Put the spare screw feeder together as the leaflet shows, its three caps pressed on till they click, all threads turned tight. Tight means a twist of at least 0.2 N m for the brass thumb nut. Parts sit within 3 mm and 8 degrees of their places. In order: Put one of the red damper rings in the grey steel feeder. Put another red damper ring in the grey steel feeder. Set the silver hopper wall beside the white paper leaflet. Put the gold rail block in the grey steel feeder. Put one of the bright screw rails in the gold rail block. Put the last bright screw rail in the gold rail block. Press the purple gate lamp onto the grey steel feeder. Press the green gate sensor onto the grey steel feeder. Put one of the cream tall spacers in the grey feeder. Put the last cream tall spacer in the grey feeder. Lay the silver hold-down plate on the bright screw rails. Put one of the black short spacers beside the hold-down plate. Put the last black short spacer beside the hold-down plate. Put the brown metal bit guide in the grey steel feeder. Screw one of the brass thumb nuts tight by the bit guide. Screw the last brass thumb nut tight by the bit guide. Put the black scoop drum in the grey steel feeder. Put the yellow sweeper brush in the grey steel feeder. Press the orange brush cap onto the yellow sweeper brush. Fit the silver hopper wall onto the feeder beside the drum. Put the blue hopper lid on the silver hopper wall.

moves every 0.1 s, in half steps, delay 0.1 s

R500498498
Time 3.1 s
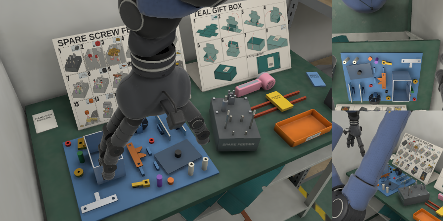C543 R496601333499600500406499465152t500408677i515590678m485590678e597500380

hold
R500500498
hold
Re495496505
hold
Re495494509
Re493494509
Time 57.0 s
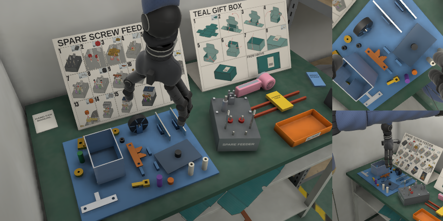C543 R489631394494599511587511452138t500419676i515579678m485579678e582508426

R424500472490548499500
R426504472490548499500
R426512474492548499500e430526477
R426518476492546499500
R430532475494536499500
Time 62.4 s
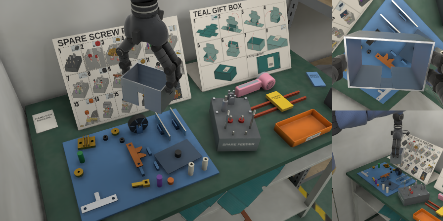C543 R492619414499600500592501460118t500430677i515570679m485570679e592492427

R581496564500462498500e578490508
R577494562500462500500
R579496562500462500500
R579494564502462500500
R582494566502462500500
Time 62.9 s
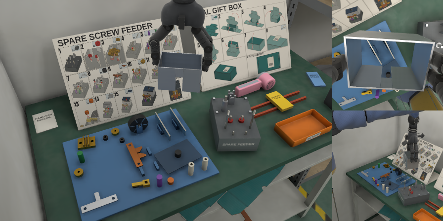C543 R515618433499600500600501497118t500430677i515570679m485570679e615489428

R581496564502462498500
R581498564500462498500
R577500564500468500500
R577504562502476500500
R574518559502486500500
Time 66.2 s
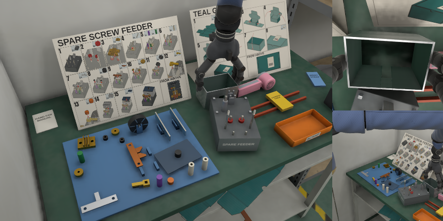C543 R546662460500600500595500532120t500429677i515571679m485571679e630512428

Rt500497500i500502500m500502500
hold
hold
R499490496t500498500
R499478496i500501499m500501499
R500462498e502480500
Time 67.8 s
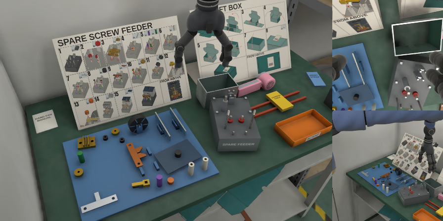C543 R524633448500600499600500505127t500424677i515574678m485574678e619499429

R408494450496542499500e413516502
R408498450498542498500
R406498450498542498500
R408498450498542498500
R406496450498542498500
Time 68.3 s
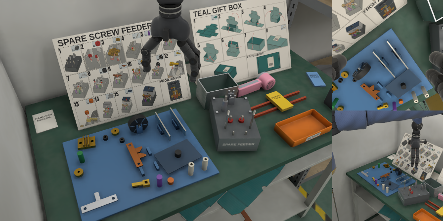C543 R498633435501600496593498464127t500424677i515574678m485574678e596504429

R408496450498542498500e411520486
R408496450497542496500
R408498450499540496500
R408500450500540498500e412520478
R406498450500542498500e405500472
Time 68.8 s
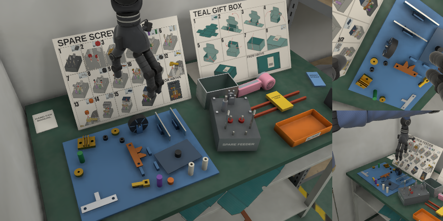C543 R472633421502600493572494430127t500424677i515574678m485574678e572509424

R409500452497542496500e403502467
R409506452497542496500
R411520451499542496500
R419540454499540496500
R428556461500538498500
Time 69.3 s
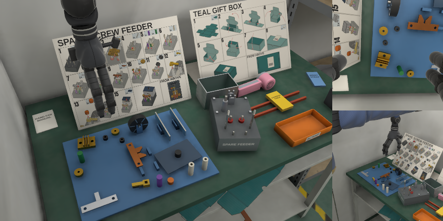C543 R447638409503599489537489408127t500424677i515574678m485574678e547515413

R445570469500530498500
R463574477502520498500
R478570487502510500500
R489562493
R497548494
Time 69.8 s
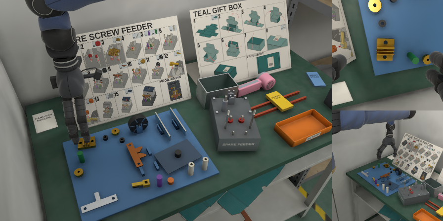C543 R437658404504599488521488403127t500424677i515574678m485574678e534530404

R499534496
R502520498
R502506498
hold
hold
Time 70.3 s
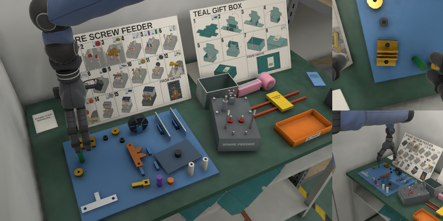C543 R437664404503599489521488403127t500424677i515574678m485574678e534533402

Rt500509500i500491500m500492500
Rt500512500i500488500m500488500
Ri500488500m500488500
Rt500506499i500488500m500488500
Rt500504499i500488500m500488500
Rt500505500i500488500m500488500
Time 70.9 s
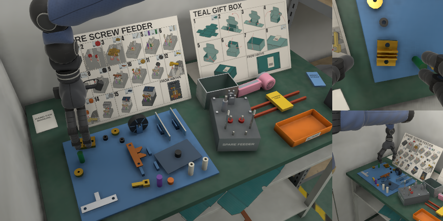C543 R437664404503599489521488403098t500437677i515558678m485558678e534533403

Rt500507500i500488500m500488500
Rt500509500i500488500m500488500
Rt500509500i500488500m500488500
Rt500510500i500488500m500488500
Rt500512500i500495500m500495500
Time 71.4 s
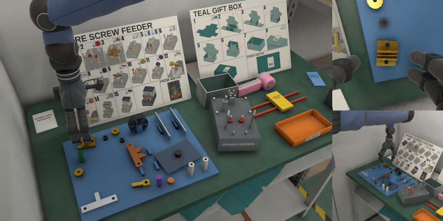C543 R437664404503599489521488403069t500449677i515539678m485540678e534533403

Rt500512500i500495500m500495500
Rt500512500
Rt500502499i500496499m500495499
Rt500502500i500499500m500498500
Rt500503500i500498500m500498500
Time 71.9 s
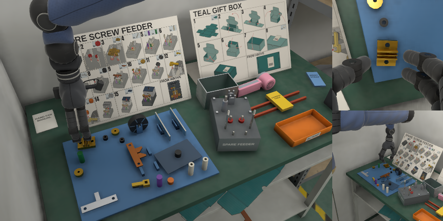C543 R437664404503599489521488403048t500462676i515532678m485532678e534533403

Rt500509499i500495499m500495499
Rt500501500i500499500m500499500
Rt500500501i500502500m500502500
Rt500498501i500503501
hold
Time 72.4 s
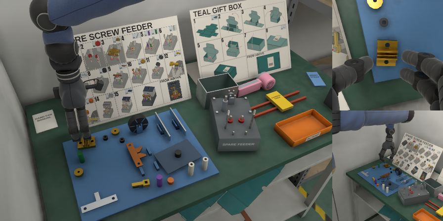C543 R437664404503599489521488403044t500466677i515532678m485532678e534533403

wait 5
R499498496
hold
hold
R502498498
hold
hold
R501502496
R503510496
R504518497e493510491
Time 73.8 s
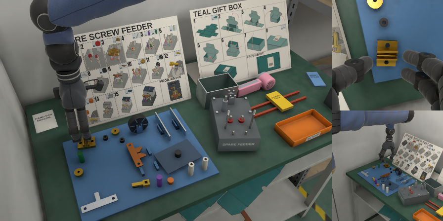C543 R437665403503599489521488403044t500466677i515532678m485532678e534534402

R502524498
R499524496
R501524496500500502500
R502520498
R502512498
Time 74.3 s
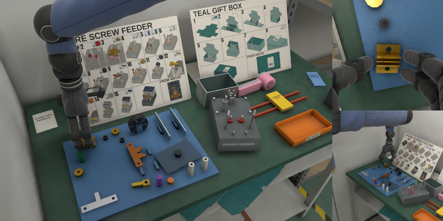C543 R438672404502599488521488403044t500466677i515532678m485533678e533538401

R499504496
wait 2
R502498498
hold
R502500498
R504500497
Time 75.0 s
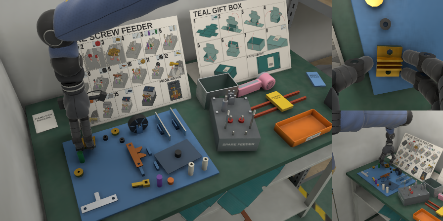C543 R437674404502599489521489403044t500466677i515532678m485533678e533539401

hold
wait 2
Rt500505500i500495500m500496500
hold
Rt500505500i500495500m500501500
Rt500505500i500500499m500501500
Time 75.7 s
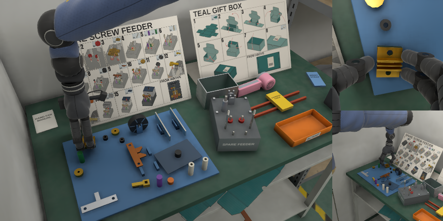C543 R438674404502599489521489403038t500470677i515529678m485531678e533539401

Rt500505500i500501500
Rt500506500
Rt500503499i500498500m500498500
Rt500507497i500493498m500494498
Rt500512495i500489497m500489497
Rt500513495i500490497m500489497
Rt500513496
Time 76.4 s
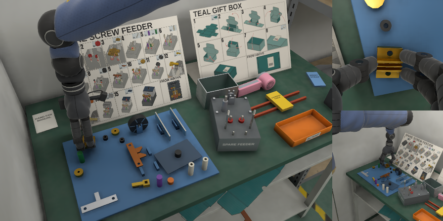C543 R438674404502599489521488403032t500474676i515525677m485531677e533539401

hold
Rm500489498
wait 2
R499484496
R499468496
R500448500
R502432500500502500500
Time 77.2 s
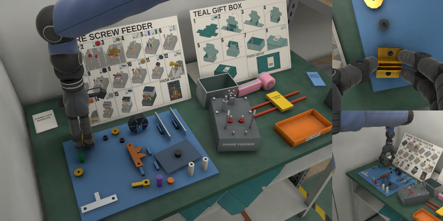C543 R438668404502599489521489403031t500475676i515525677m485531678e534535403

R506418497
R512408498
R524402501500502498500e526444525
R543402502500504498500e537426531
R565414503500504498500e557422537
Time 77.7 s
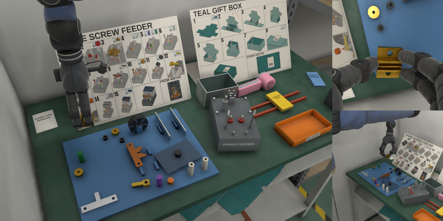C543 R444644404502599489519489402031t500475676i515525677m485531678e544519411

R585432505498504498500e578448542
R600454507498506498500e592470542
R604470508
R606482510498504498500
R608494508498506498500i500494499m500488496
